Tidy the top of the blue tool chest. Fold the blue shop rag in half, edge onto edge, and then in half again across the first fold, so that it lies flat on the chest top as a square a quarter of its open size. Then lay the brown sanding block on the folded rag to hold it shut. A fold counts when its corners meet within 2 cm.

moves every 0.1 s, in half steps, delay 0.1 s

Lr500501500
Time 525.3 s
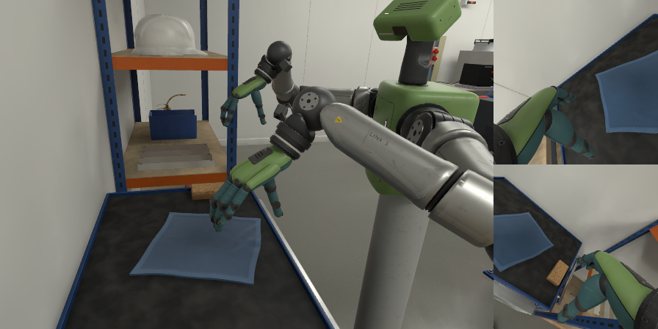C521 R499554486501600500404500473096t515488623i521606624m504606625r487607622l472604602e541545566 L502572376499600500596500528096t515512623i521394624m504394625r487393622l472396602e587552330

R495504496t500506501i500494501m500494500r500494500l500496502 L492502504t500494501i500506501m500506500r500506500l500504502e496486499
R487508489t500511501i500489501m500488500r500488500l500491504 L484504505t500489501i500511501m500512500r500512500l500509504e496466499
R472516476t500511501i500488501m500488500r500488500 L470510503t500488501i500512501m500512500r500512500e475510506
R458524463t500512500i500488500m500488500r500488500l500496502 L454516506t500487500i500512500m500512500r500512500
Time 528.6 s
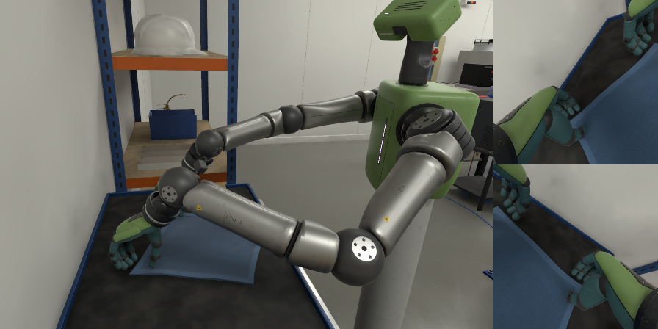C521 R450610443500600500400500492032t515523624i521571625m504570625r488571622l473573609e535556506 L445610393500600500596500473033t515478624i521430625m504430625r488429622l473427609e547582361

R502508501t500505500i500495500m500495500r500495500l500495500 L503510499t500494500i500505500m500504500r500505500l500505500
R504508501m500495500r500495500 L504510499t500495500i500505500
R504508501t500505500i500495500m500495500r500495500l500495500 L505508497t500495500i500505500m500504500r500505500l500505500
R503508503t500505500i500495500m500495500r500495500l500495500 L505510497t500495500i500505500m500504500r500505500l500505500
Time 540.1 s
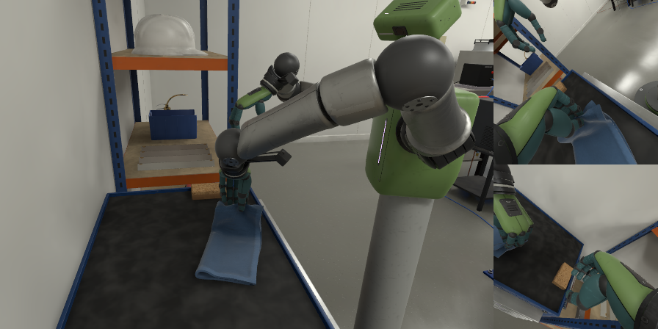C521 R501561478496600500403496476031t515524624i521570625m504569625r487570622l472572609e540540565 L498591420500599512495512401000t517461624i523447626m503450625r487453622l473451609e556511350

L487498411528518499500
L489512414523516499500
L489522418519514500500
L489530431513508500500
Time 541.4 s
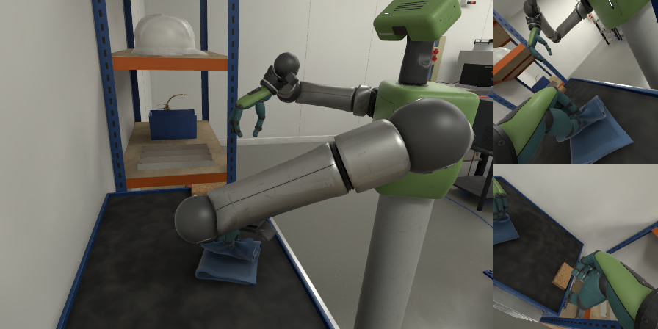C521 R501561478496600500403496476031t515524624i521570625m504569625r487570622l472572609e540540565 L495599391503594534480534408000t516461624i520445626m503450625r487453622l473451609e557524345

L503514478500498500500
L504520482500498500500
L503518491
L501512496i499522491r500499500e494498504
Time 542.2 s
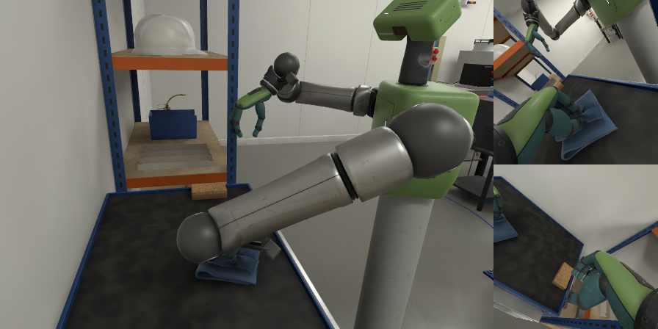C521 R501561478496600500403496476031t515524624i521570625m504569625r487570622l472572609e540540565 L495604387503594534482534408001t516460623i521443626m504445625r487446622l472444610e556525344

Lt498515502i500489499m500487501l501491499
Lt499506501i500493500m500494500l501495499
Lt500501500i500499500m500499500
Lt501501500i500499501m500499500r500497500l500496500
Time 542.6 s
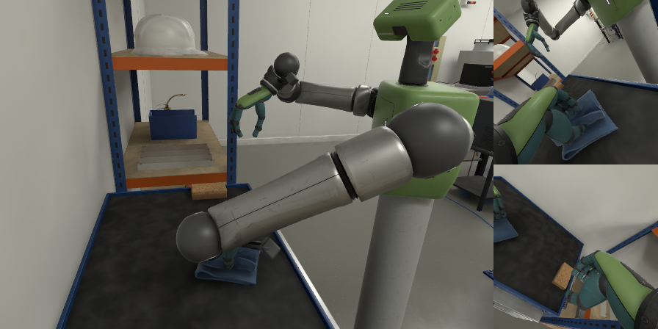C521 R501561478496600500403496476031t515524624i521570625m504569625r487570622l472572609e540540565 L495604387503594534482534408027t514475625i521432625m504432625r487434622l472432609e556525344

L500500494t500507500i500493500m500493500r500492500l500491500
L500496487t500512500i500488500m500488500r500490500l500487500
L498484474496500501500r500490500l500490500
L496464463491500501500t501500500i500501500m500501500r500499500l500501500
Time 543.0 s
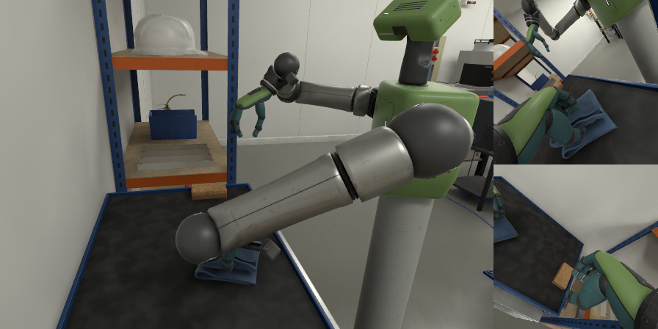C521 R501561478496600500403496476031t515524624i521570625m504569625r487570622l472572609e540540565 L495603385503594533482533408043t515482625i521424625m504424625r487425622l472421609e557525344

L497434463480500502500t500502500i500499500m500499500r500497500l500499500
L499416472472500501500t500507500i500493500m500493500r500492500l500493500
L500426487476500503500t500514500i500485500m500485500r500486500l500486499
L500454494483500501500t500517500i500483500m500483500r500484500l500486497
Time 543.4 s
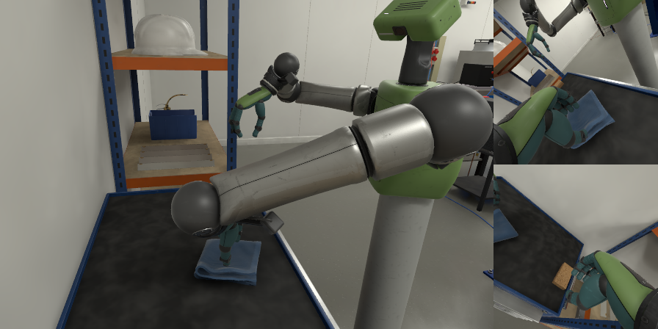C521 R501561478496600500403496476031t515524624i521570625m504569625r487570622l472572609e540540565 L495589378502598519481519404054t515488625i521419626m504418625r487418622l472415610e562515344

L499478497t500515500i500485500m500485500r500486499l500489496
Lr500491499l500493497
hold
hold
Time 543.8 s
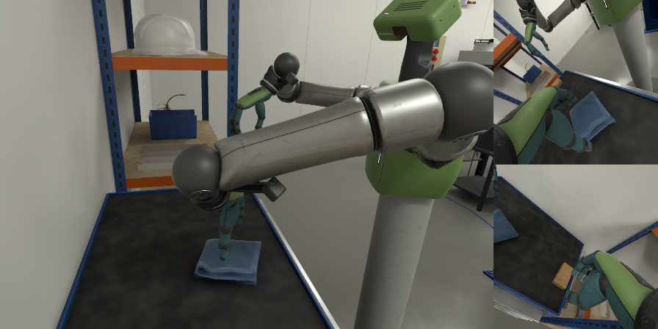C521 R501561478496600500403496476031t515524624i521570625m504569625r487570622l472572609e540540565 L495585377502599514481514403089t515505625i521401626m504401625r487401621l472402606e563513345

L502504501t500498500i500502500m500503500r500504500l500503501
L506508502t500492500i500508500m500508500r500510500l500508503
L508514503t500489500i500511500m500512500r500513500l500511503
L509518503503498499500t500490500i500511500m500512500r500513500l500512501
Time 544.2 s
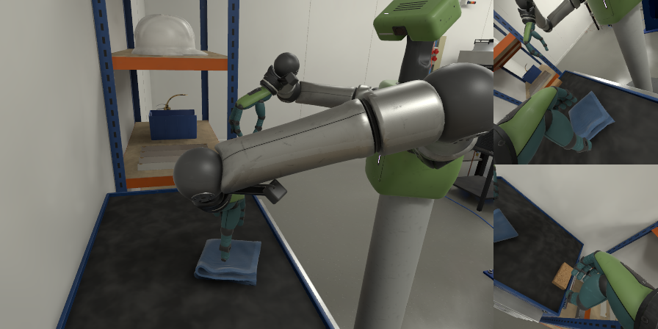C521 R501561478496600500403496476031t515524624i521570625m504569625r487570622l472572609e540540565 L496586378502599514481514403074t515498625i521408626m504408625r487410621l473412610e563514344

L511524504504498499500t500490500i500511500m500512500r500513500l500509500
L511526504504498499500t500490500i500511500m500512500r500512500l500506499
L511526504507498498500t500491500i500511500m500512500r500511500l499508499
L509524503507498498500t500491500i500511500m500505500r500505500l500503500
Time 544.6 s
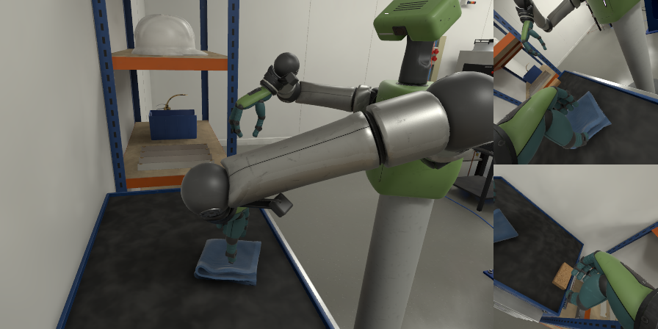C521 R501561478496600500403496476031t515524624i521570625m504569625r487570622l472572609e540540565 L498592379502598518483518403048t515486625i521422626m504424625r487426621l473423609e564517342

L509526503507498498500t500491500i500506500m500505500r500503500l500504500
L508526503509496499500t500498499i500503499
L506528502509496499500t501489498i500508499m500507499
L506528502507498498500t500498500i500502500m500501500
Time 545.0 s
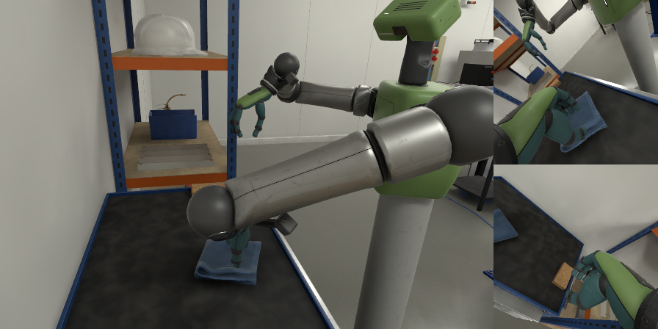C521 R501561478496600500403496476031t515524624i521570625m504569625r487570622l472572609e540540565 L500597379503597524486524404033t515478624i521430625m504429625r487429621l473427609e565520341

L503524503t501491498i500504499m500501499
L501520503t500502500i500497500m500499500
L502516501
L500510500t499504501
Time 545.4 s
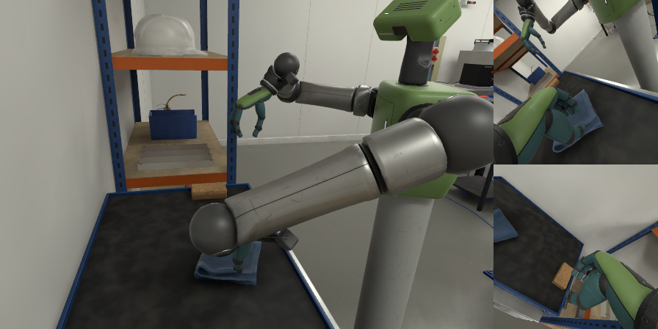C521 R501561478496600500403496476031t515524624i521570625m504569625r487570622l472572609e540540565 L500602380503597525486525404029t516475623i521431625m504430625r487429621l473427609e563522341

hold
hold
hold
L499514496503500499500
L501526492
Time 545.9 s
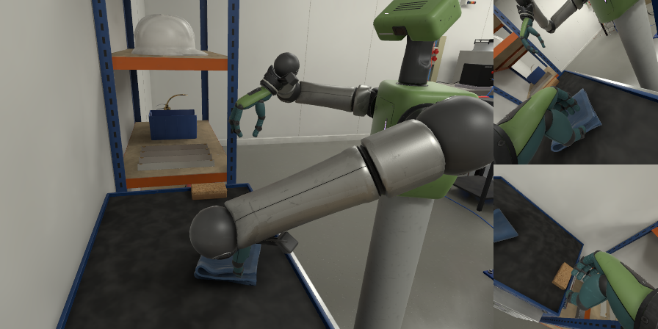C521 R501561478496600500403496476031t515524624i521570625m504569625r487570622l472572609e540540565 L500603380503597525486525404031t515477624i521430625m504430625r487429621l473427609e563523341

L500526494
L499518497t500498500i500502500m500502500r500502500l500502500
L499510502t500495500i500504500m500504500r500505500l500504500
L501502504m500504500l500504500
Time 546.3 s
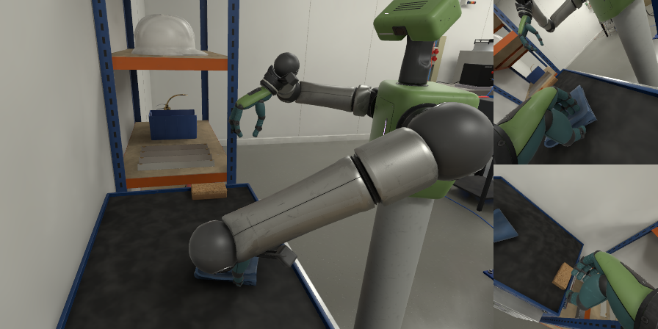C521 R501561478496600500403496476031t515524624i521570625m504569625r487570622l472572609e540540565 L500607379504596526486526405029t515476624i521431625m504431625r487430621l473428609e561525342

L503498505t500496500i500504500m500504500r500505500l500505500
L503498505t500497500i500504500m500504500r500505500l500505500
L500500506t500497500i500504500m500504500l500505500
L500498506t500496500i500504500m500505500r500505500l500506500
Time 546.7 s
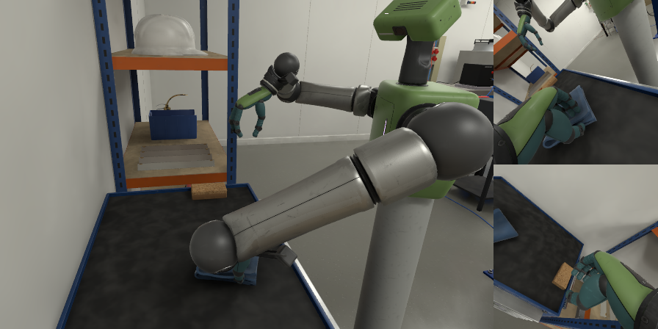C521 R501561478496600500403496476031t515524624i521570625m504569625r487570622l472572609e540540565 L501607380504596526486526405019t515471624i521436625m504436625r487436621l472434609e561524341

L500498506i500504500m500505500r500505500l500506500
L501498504t500496500i500504500m500505500r500505500l500506500
L501498504t500496500i500504500m500505500r500505500l500506500
L502498507t500496500i500504500m500505500r500505500l500506500
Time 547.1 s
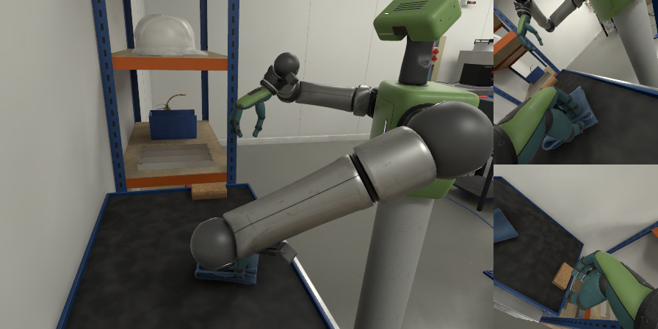C521 R501561478496600500403496476031t515524624i521570625m504569625r487570622l472572609e540540565 L501607381504596526486526405010t515467624i521441625m504442625r487442621l472441610e561524342

L502498507t500496500i500504500m500505500r500505500l500506500
L501500504t500496500i500505500m500505500r500505500l500506500
L501500503t500495500i500505500m500506500r500505500l500505500
Lt500494500i500506500m500506500r500505500
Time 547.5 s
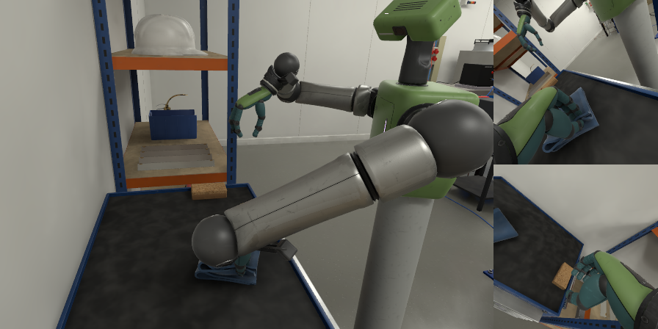C521 R501561478496600500403496476031t515524624i521570625m504569625r487570622l472572609e540540565 L501607382504597526486526405003t515464625i521445626m504447626r487448622l472449610e561524342

Lt500492499i500507499m500506499
Lt500494498i500505498m500504498
Lt501481494i499510496m501507496
Lt503469487i498515493m502511494
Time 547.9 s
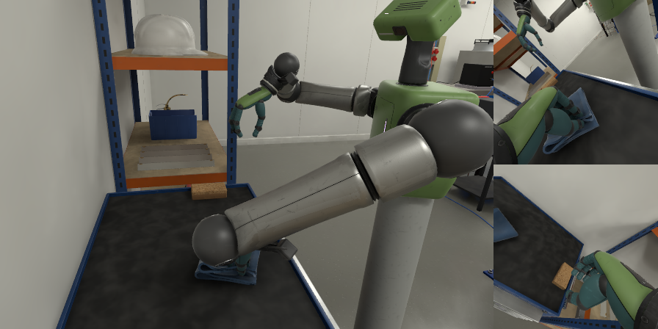C521 R501561478496600500403496476031t515524624i521570625m504569625r487570622l472572609e540540565 L501607382504596526486526405001t515465626i521449626m503449627r487452622l472451610e562524341

Lt504460481i498519491m502513493
hold
hold
Lm503511494
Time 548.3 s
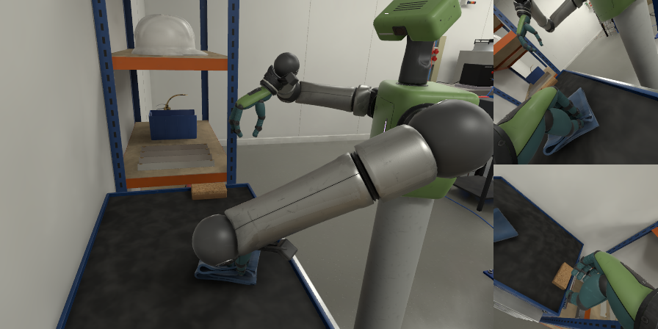C521 R501561478496600500403496476031t515524624i521570625m504569625r487570622l472572609e540540565 L501607382504596526486526405000t516463626i521448626m502452626r487453622l472451610e562524341

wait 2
L499500497
L498498493
L499496491
L499498491t503463482
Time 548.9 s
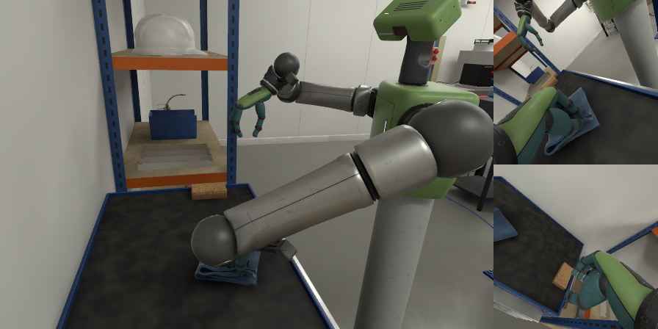C521 R501561478496600500403496476031t515524624i521570625m504569625r487570622l472572609e540540565 L501606381504596526486526405000t516462625i521447626m502452626r487453622l472451610e562524341

L498500493t502476490i499509496m502501498r499492501l499494501
L498502493t500503498i500489500m501484501r499480502l497481502
L498502493t499521499i500478500m500470501r500472500l499474500
L499502496t499527499i500476498m501475500r501475500l502475499
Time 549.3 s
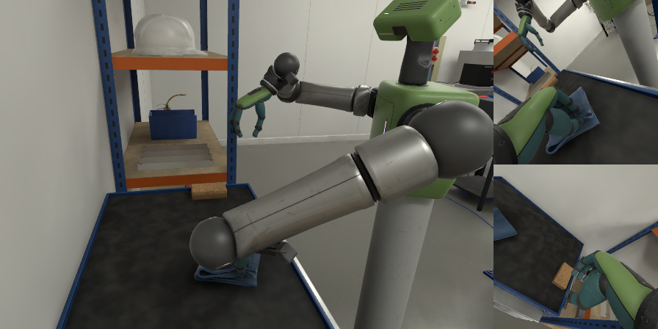C521 R501561478496600500403496476031t515524624i521570625m504569625r487570622l472572609e540540565 L500606380504596526486526405013t516465624i521438626m503437626r486434623l470434611e561524341

L499500496m502487499r501487499
L499500496t500509500i500492499m501493499r501494499l502492499
L500502494t500502500i500498500m500496499
L500502494l500499499
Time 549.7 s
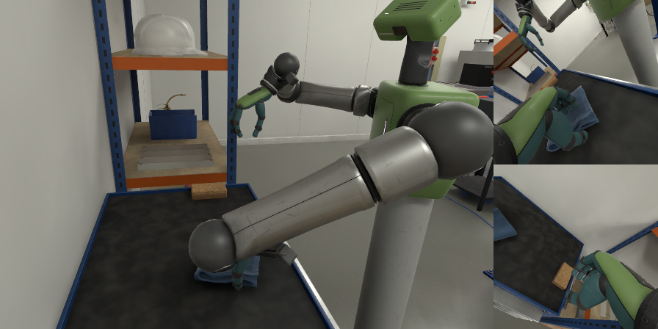C521 R501561478496600500403496476031t515524624i521570625m504569625r487570622l472572609e540540565 L500607379504596526486526405051t515487624i521420625m504421625r488420622l473418610e561524341

L498502493t500499500
L497502495t500502500i500498500m500498500r500498500l500497500
L498500493t500508500i500492500m500492500r500492500l500492500
L499496489t500513500i500487500m500487500r500487500l501491499
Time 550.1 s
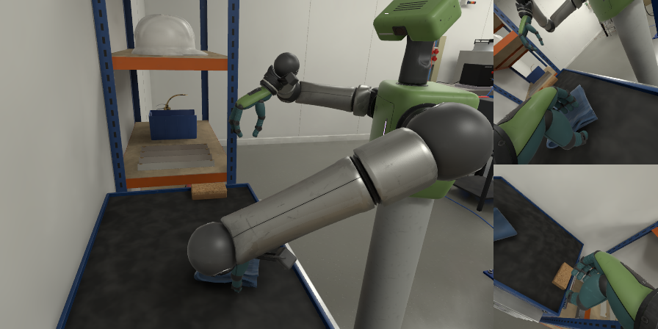C521 R501561478496600500403496476031t515524624i521570625m504569625r487570622l472572609e540540565 L500607377504596526486526405056t515489624i521418625m504418625r488417622l472414609e561525342

L497492482t500516500i500487500m500484500r500485500l501490497
L496484475t500512500i500488500m500488500r500488500l500491496e508504494
L492466474495498503500t500507500
L490446480491500503500l499495498
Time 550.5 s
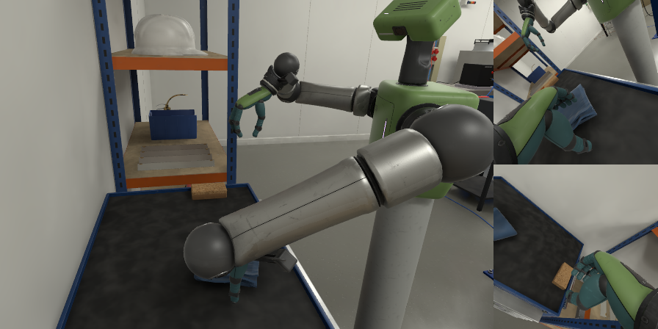C521 R501561478496600500403496476031t515524624i521570625m504569625r487570622l472572609e540540565 L499603372503597525486525404088t515505624i521402625m504401625r488401622l473404607e563524340

L486432497487500500500
L484432516487500500500
L489448522
L495468515
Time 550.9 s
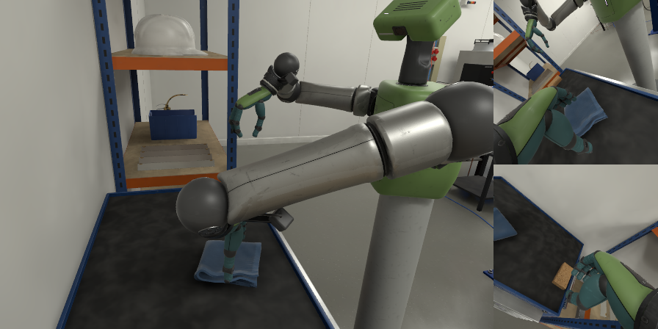C521 R501561479496600500403496476031t515524624i521570625m504569625r487570622l472572609e540540565 L496590374502598517486518403089t515506624i521401625m504401625r488400622l472401605e564517342

L497484508
hold
hold
hold
Le501506496
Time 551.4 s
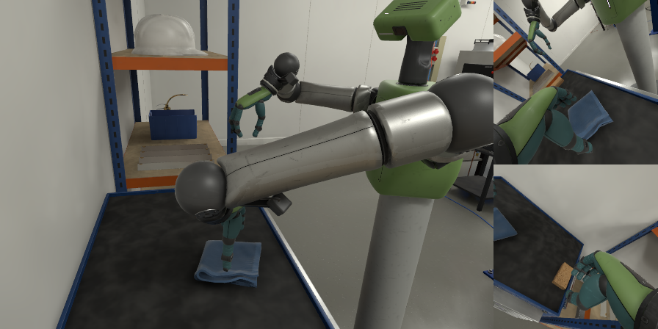C521 R501561478496600500403496476031t515524624i521570625m504569625r487570622l472572609e540540565 L496588375503598517486518403089t515506624i521401625m504401625r488400622l472400605e564516342

Le505516491
Le506522489
Rm500501500r500501500l500501500 L500502500500498500500e508522488
L504504499500490500500e520518484
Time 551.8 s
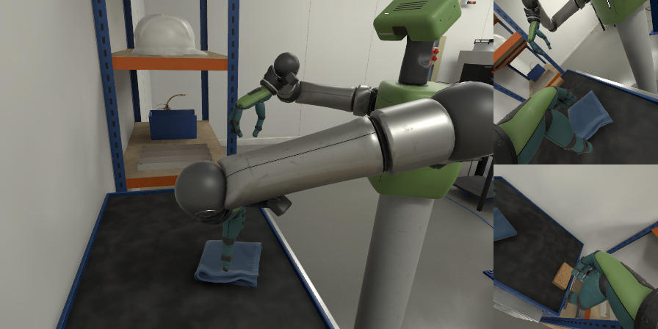C521 R501561478496600500403496476031t515524624i521570625m504569625r487570622l472572609e540540565 L496588375502598517486518403089t515506624i521401625m504401625r488400622l472400605e566520340

L511506499500480500500
R502500501 L522510497498464499500
R503500503 L529514495498450499500e594564451
R507498504 L528516499498448499500e603620450
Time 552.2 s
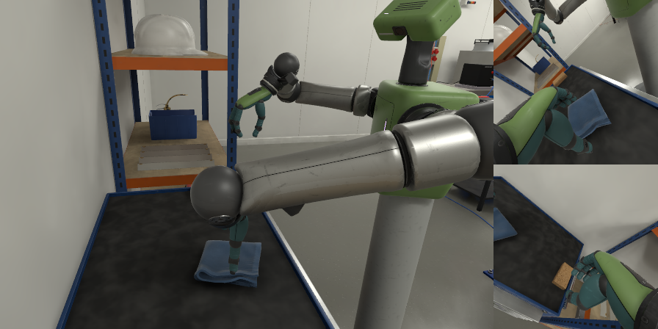C521 R501561479496600500403496476031t515524624i521570625m504570625r487571622l472573609e540540565 L499590375499599517506517402089t515506624i521401625m504401625r488400622l472400605e579527333

R507498504 L523516506500450500500e591670467
R506498506 L522516511498448499500e577674492
R509496509 L525518515496442499500e570642506
R514496515 L526520517495438496500
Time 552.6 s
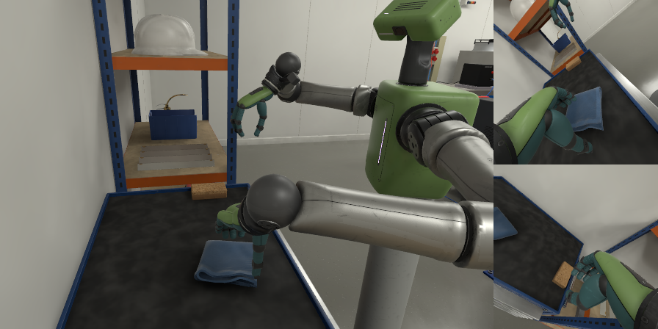C521 R503560480496600500403496476031t515524624i521570625m504570625r487571622l472573609e541540566 L503593377493599514543516411089t515506624i521401625m504401625r488400622l472400605e596561330

R519494519 L525520525496436494500
R518496516 L516514527497452497500
R513496513 L510508520499476497500
R508498507 L504504514499490497500
